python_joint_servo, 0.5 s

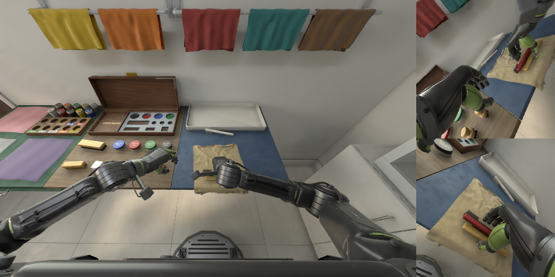R joints 39 26 -73 119 10 -92 72, 394 -38 825, 0 0 -100, 100 6 0, 51, tips 15 14 125, 21 79 126, 4 80 126, -13 80 122, -27 82 109. L joints 11 61 -35 135 31 -45 27, 392 156 898, 25 -17 -95, -77 56 -31, 30, tips 15 -24 125, 21 -69 126, 4 -69 125, -13 -70 122, -28 -71 110. Torso joints 438. Base. Head 0 49. Camera 100 1 1405, 66 0 -75, 0 -100 0
right.servo_j([0.676, 0.462, -1.269, 2.079, 0.172, -1.602, 1.260])
right.gripper.move(0.051)
right.move_thumb(0.015, 0.014, 0.125)
right.move_index(0.021, 0.079, 0.126)
right.move_middle(0.004, 0.080, 0.126)
right.move_ring(-0.013, 0.080, 0.122)
right.move_little(-0.027, 0.082, 0.109)
left.servo_j([0.192, 1.057, -0.619, 2.348, 0.546, -0.777, 0.479])
left.gripper.move(0.030)
left.move_thumb(0.015, -0.024, 0.125)
left.move_index(0.021, -0.069, 0.126)
left.move_middle(0.004, -0.069, 0.125)
left.move_ring(-0.013, -0.070, 0.122)
left.move_little(-0.028, -0.071, 0.110)
torso.move(0.438)
base.move(0.000, 0.000, 0.000)
head.move(0.002, 0.850)

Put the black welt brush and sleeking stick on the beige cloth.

right.servo_j([0.718, 0.450, -1.222, 2.117, 0.230, -1.670, 1.232])
right.gripper.move(0.037)
right.move_thumb(0.015, 0.023, 0.125)
right.move_index(0.021, 0.070, 0.126)
right.move_middle(0.004, 0.070, 0.126)
right.move_ring(-0.013, 0.071, 0.122)
right.move_little(-0.027, 0.074, 0.109)
left.move_thumb(0.015, -0.025, 0.125)
left.move_little(-0.028, -0.071, 0.109)
